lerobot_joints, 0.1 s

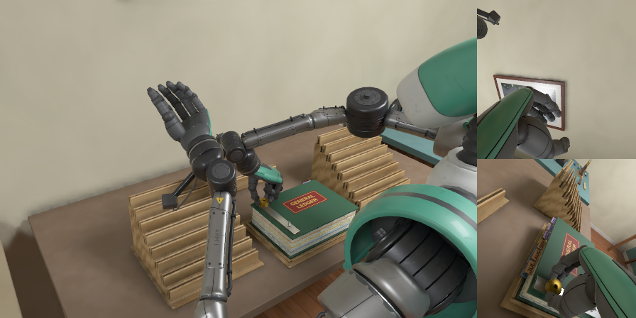R joints 99 3 -110 60 92 -110 161, 526 -70 99, -1 -1 -100, -30 -95 1, 19, tips 14 30 124, 23 61 125, 6 65 125, -10 43 56, -22 42 51. L joints 34 55 -19 129 -16 -31 -65, 559 232 469, 65 23 73, -62 71 33, 34, tips 15 -22 125, 21 -71 125, 4 -72 126, -13 -72 121, -28 -74 110. Torso joints 256. Base. Camera -57 666 738, 59 -64 -48, -73 -69 2
{"right_j1.pos": 99.5, "right_j2.pos": 2.7, "right_j3.pos": -110.0, "right_j4.pos": 59.7, "right_j5.pos": 91.5, "right_j6.pos": -110.4, "right_j7.pos": 161.4, "right_grip.pos": 19, "right_thumb_x.pos": 14.0, "right_thumb_y.pos": 29.5, "right_thumb_z.pos": 123.9, "right_index_x.pos": 23.3, "right_index_y.pos": 61.3, "right_index_z.pos": 125.3, "right_middle_x.pos": 5.9, "right_middle_y.pos": 64.8, "right_middle_z.pos": 125.3, "right_ring_x.pos": -10.4, "right_ring_y.pos": 42.6, "right_ring_z.pos": 55.9, "right_little_x.pos": -21.8, "right_little_y.pos": 41.7, "right_little_z.pos": 51.1, "left_j1.pos": 33.5, "left_j2.pos": 55.5, "left_j3.pos": -19.4, "left_j4.pos": 129.4, "left_j5.pos": -16.3, "left_j6.pos": -30.7, "left_j7.pos": -65.4, "left_grip.pos": 36, "left_thumb_x.pos": 14.9, "left_thumb_y.pos": -22.3, "left_thumb_z.pos": 124.8, "left_index_x.pos": 20.9, "left_index_y.pos": -71.2, "left_index_z.pos": 125.3, "left_middle_x.pos": 4.2, "left_middle_y.pos": -71.7, "left_middle_z.pos": 125.6, "left_ring_x.pos": -12.7, "left_ring_y.pos": -72.0, "left_ring_z.pos": 121.2, "left_little_x.pos": -27.6, "left_little_y.pos": -73.7, "left_little_z.pos": 109.6, "t1.pos": 256.0, "forward.pos": 0.0, "left.pos": 0.0, "turn_left.pos": 0.0}

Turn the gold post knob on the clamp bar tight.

{"right_j1.pos": 100.2, "right_j2.pos": 3.8, "right_j3.pos": -110.1, "right_j4.pos": 62.7, "right_j5.pos": 90.4, "right_j6.pos": -109.3, "right_j7.pos": 159.8, "right_grip.pos": 5, "right_thumb_x.pos": 14.5, "right_thumb_y.pos": 32.0, "right_thumb_z.pos": 122.9, "right_index_x.pos": 23.4, "right_index_y.pos": 60.3, "right_index_z.pos": 124.8, "right_middle_x.pos": 6.0, "right_middle_y.pos": 63.9, "right_middle_z.pos": 124.9, "right_ring_x.pos": -10.6, "right_ring_y.pos": 42.9, "right_ring_z.pos": 55.5, "right_little_x.pos": -21.3, "right_little_y.pos": 41.6, "right_little_z.pos": 51.1, "left_j1.pos": 33.4, "left_j2.pos": 55.5, "left_j3.pos": -19.3, "left_j4.pos": 129.6, "left_j5.pos": -16.3, "left_j6.pos": -30.7, "left_j7.pos": -65.4, "left_grip.pos": 35, "left_thumb_x.pos": 15.0, "left_thumb_y.pos": -22.5, "left_thumb_z.pos": 124.8, "left_index_x.pos": 20.9, "left_index_y.pos": -71.1, "left_index_z.pos": 125.3, "left_middle_x.pos": 4.2, "left_middle_y.pos": -72.6, "left_middle_z.pos": 125.6, "left_ring_x.pos": -12.7, "left_ring_y.pos": -72.0, "left_ring_z.pos": 121.2, "left_little_x.pos": -27.6, "left_little_y.pos": -73.8, "left_little_z.pos": 109.6, "t1.pos": 256.1, "forward.pos": 0.0, "left.pos": 0.0, "turn_left.pos": 0.0}
